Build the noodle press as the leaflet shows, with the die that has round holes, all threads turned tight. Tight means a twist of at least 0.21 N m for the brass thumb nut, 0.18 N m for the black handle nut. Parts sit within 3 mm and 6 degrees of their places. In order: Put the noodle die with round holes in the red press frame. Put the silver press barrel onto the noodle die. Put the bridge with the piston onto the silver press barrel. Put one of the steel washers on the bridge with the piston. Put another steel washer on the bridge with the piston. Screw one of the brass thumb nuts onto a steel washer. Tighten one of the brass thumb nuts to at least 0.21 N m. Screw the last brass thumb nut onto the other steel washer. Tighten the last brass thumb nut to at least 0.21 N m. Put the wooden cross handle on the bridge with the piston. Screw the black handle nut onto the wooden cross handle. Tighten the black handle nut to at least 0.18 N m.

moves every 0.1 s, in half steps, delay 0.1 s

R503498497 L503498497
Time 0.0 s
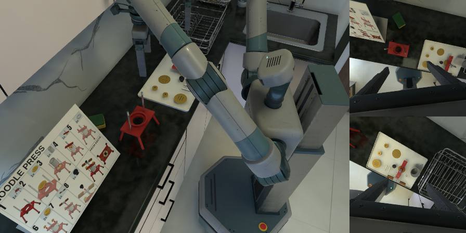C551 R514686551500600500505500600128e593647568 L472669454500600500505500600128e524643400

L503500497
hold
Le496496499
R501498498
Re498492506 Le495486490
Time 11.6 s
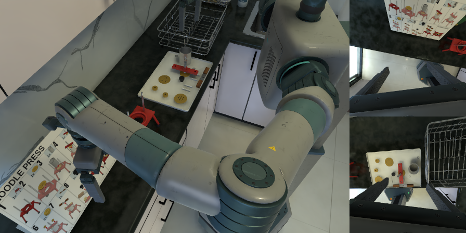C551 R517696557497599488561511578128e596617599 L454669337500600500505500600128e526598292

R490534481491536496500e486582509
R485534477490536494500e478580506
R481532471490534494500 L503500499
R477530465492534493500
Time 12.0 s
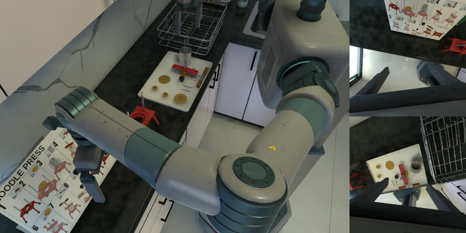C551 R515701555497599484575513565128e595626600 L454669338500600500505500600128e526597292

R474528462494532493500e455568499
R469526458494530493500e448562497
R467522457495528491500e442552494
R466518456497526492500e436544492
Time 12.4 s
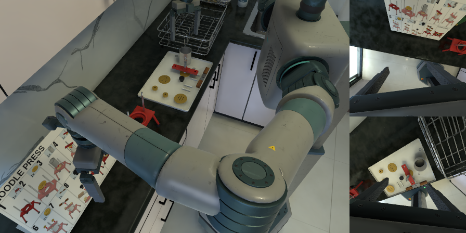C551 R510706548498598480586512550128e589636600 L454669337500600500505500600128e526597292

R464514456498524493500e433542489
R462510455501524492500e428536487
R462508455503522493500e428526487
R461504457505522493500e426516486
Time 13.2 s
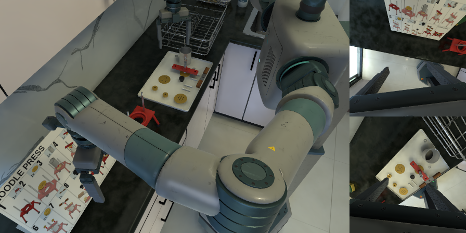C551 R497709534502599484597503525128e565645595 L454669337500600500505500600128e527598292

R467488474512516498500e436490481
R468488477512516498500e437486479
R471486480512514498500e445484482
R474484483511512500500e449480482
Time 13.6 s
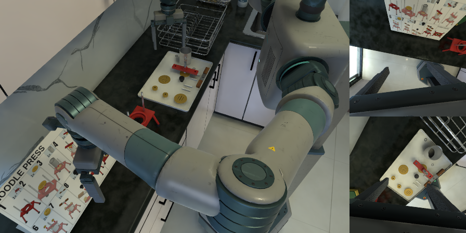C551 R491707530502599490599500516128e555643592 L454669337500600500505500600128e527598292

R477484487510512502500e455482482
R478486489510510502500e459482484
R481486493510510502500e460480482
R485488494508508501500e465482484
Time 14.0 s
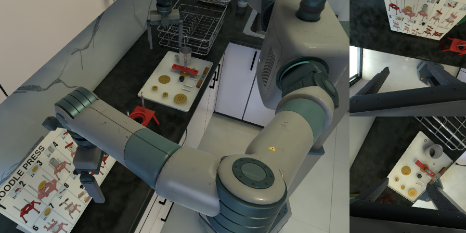C551 R488706528501600495599500510128e550640590 L454669337500600500505500600128e527598292

R487488495508508501500e474484490
R491490496e477488489
R494492498504504501500
R496494499504502501500
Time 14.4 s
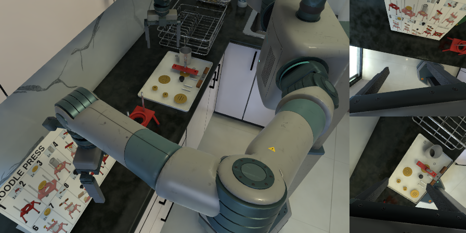C551 R485704527500600499600500506128e546637589 L454669337500600500505500600128e527598292

R500496500
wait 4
R504498500
R504496500
hold
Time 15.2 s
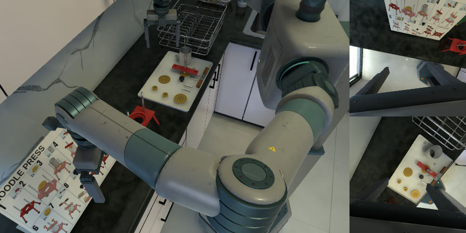C551 R485703527500600500600500506128e545637588 L454669337500600500505500600128e527598292

hold
hold
hold
R502516501500500500460
R503536499500500500460
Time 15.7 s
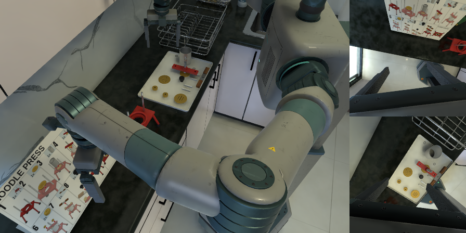C551 R485703527500600500600500506128e545637588 L454669337500600500505500600128e527598292

R504568500500500500460
R503592499498500499484
R504614500
R503624499e493546491
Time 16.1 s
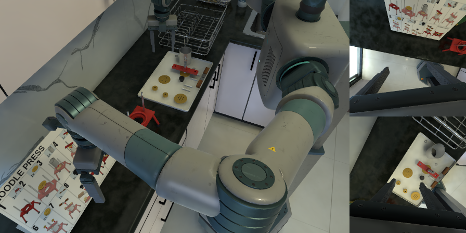C551 R485714527501600500600499506082e545642588 L454669337500600500505500600128e527598292

R504628500
R503628499
R504622500
R503614499
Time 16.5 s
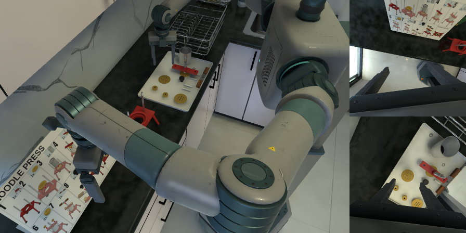C551 R485736527501600500600499505082e543650586 L454669337500600500505500600128e527598292

R502592501
R502568501
R502540501
hold
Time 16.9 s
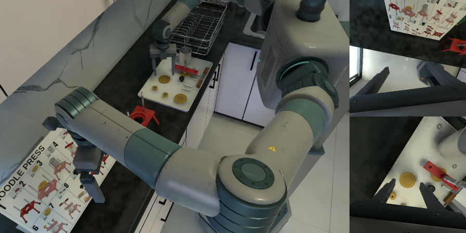C551 R485750527501600500600499505082e543656584 L454669337500600500505500600128e527598292

R503504499
hold
hold
R503512499
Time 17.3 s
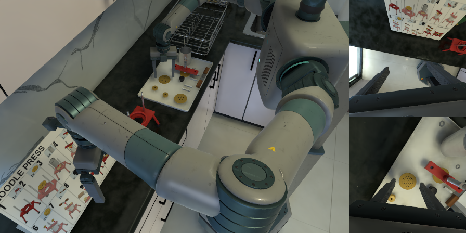C551 R485752527500600500600500506082e543657584 L454669337500600500505500600128e527598292

R501526498
R503534499
R502528501
R502516501
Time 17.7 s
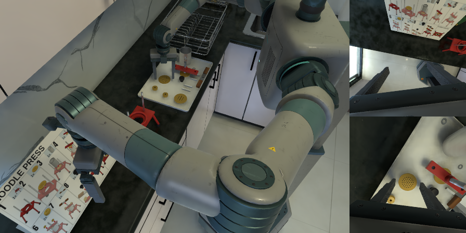C551 R485756527501600500600500506082e542658583 L454669337500600500505500600128e527598292

hold
hold
hold
R502498501499500502497
hold
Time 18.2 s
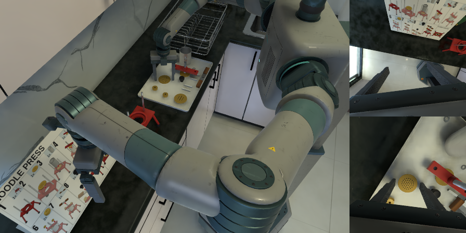C551 R485758527500600500600500506082e542660583 L454669337500600500505500600128e527598292

R502498501500500500497
R503498499500500500497
R503498499500500500497
R503500499500500500497
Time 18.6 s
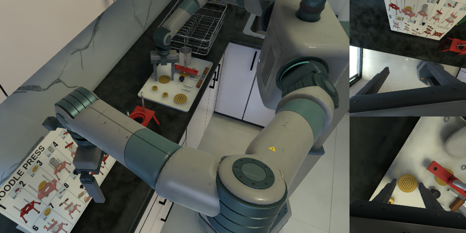C551 R485758527500600499600500506075e542659583 L454669337500600500505500600128e527598292

R502500501500500500497
R502498501500500500497
R502498501500500500497
R502498501500500500497
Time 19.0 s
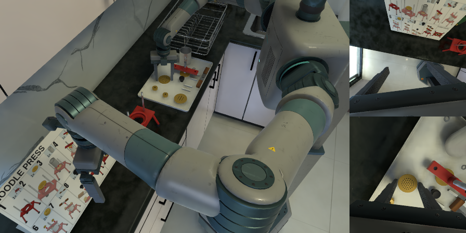C551 R485758527500600499600500506069e542660583 L454669337500600500505500600128e527598292

R502498501500500500497
R502498501500500500497
R503498499500500500497
hold
R503498499502500501497
hold
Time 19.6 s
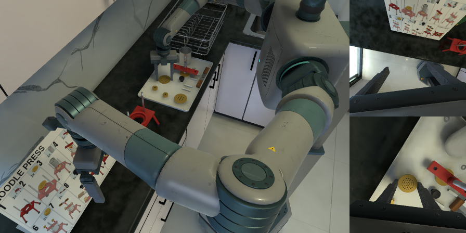C551 R485758527500600499600500506065e542660583 L454669337500600500505500600128e527598292

hold
hold
R500478500e495484502
R500454496
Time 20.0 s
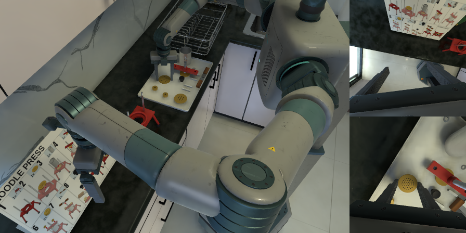C551 R485758527500600500600500506065e542660583 L454669337500600500505500600128e527598292

R495420485500500500497
R495396470
R488382448
R480378430
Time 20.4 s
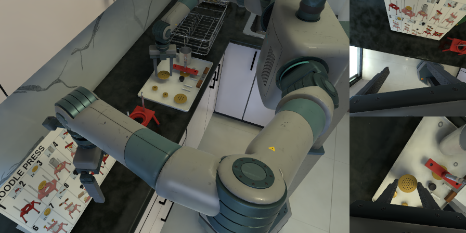C551 R484745524500600500600500506065e541655583 L454669337500600500505500600128e527598292

R476384413498498499500
R474390404
R472398397e415466443
R471404389500498500500
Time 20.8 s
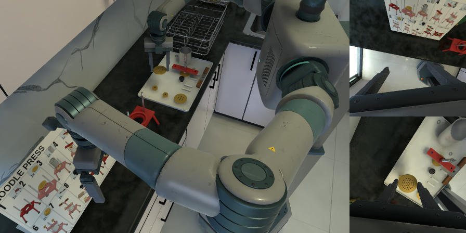C551 R480727510500600499600500506065e533649579 L454669337500600500505500600128e527598292

R468410384
R467416382500498500500
R466422379500498500500
R465426376
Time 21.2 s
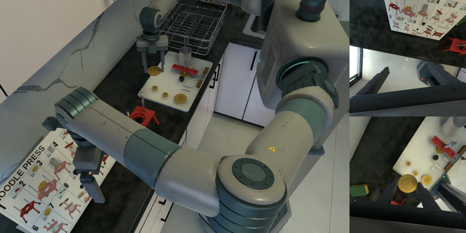C551 R475712491500600500600500507065e518644568 L454669337500600500505500600128e527597292

R466432373500498500500
R464434372e418464386
R463442369499496502500
R464448368
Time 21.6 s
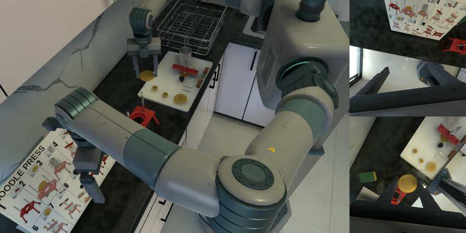C551 R468700468501600500600499508065e501637546 L454669337500600500505500600128e527598292

R463460365499496502500
R464472368
R468494384
R474512408497498501500
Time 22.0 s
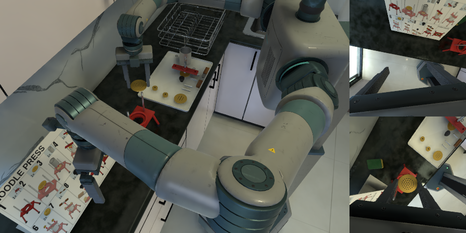C551 R462695446500600500599499510065e492634525 L454669337500600500505500600128e527598292

R484530442
R492536471
R499528491
hold
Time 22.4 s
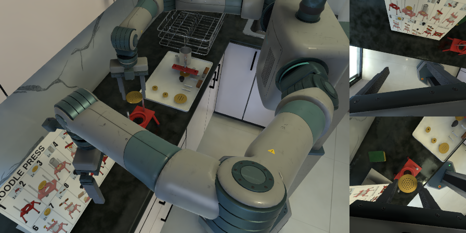C551 R459700438501600500599500511065e490637518 L454669337500600500505500600128e527598292

hold
hold
hold
R503514503
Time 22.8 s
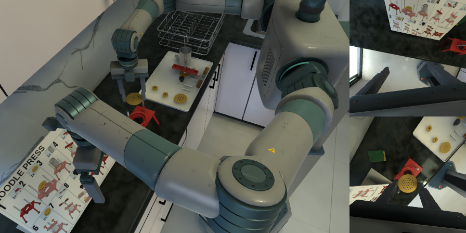C551 R459701438500600499599500511065e490638518 L454669337500600500505500600128e527598292

R503532503
R503556503502500501500
R503572503
R504584501
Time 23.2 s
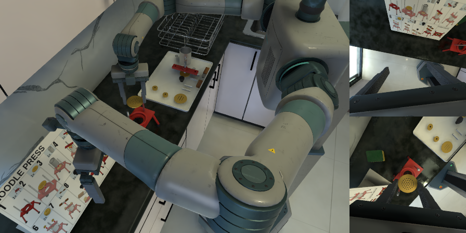C551 R459707438500600500599500511065e490640518 L454669337500600500505500600128e527598292

R504588501
R502588501
R503584503
R504570501
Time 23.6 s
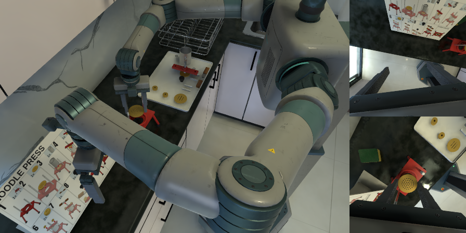C551 R460724438500600500599500511065e491651517 L454669337500600500505500600128e527598292

R503554503
R504536501
R501522503
R502512501
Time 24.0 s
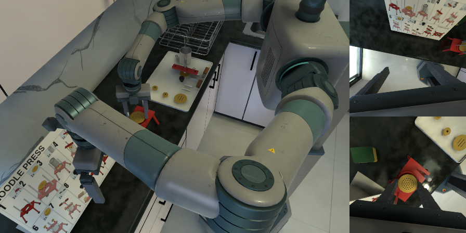C551 R460732438500600500599500511065e492655516 L454669337500600500505500600128e527598292

hold
R504500501
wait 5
R503498503
hold
hold
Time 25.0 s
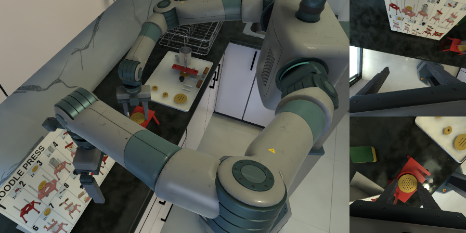C551 R460733438500600500599500511065e492656516 L454669337500600500505500600128e527598292

R503498503500500500507
hold
hold
hold
hold
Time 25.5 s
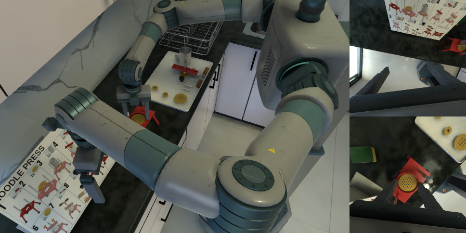C551 R460733438500600500599500511072e492656517 L454669337500600500505500600128e527598292

hold
R501476503500500500512
R504454506
R510422519
R519408538
R529406567
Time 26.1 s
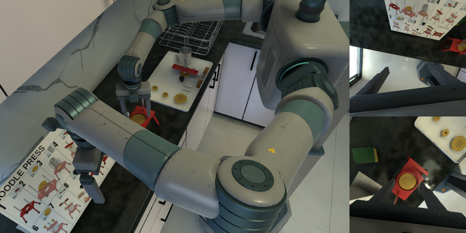C551 R460727439500600500599500511084e492652518 L454669337500600500505500600128e527598292

R542418594
R551436615
R559454629
R561472634
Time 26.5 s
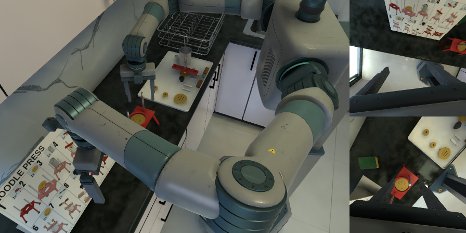C551 R465713452499600500599501511084e495645532 L454669337500600500505500600128e527598292

R562484636
R564496637e577488621
R564504637
R564510637
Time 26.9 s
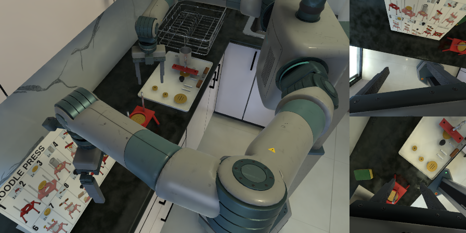C551 R475709473499600500599501511084e506642553 L454669337500600500505500600128e527598292

R562512636
R562516636
R562520636
R563524635
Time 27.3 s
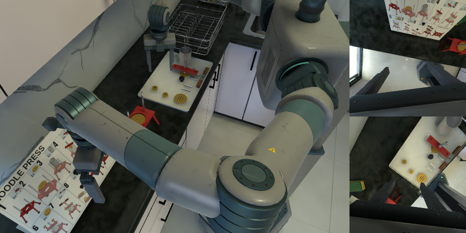C551 R486712499500600500599501511084e528642576 L454669337500600500505500600128e527598292

R561526634
R562528632e628490574
R559530633
R562534632
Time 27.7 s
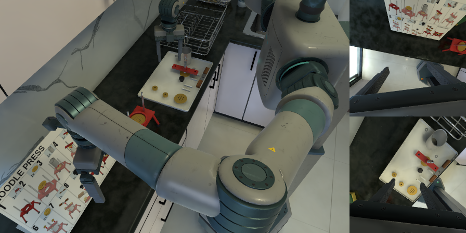C551 R495716521500600500599500511084e549641590 L454669337500600500505500600128e527598292

R563536630
R561538629
R559540629
R556542625
